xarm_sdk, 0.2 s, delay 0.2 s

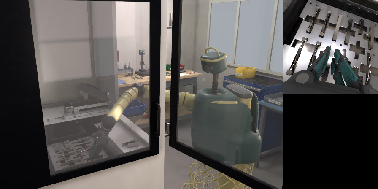R 906 193 110, 45 19 -87, 38 -93 0, 13. Base. Camera 750 1699 961, -10 -95 -29, -99 11 -1
arm.set_servo_cartesian([905.8, 193.1, 110.4, -179.7, -29.5, 22.1])
arm.set_gripper_position(102)
base.move(0.0, 0.0, 0.0)

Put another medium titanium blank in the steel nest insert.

arm.set_servo_cartesian([906.6, 192.6, 102.3, -179.8, -28.8, 21.7])
arm.set_gripper_position(0)
base.move(0.1, 0.0, 0.0)
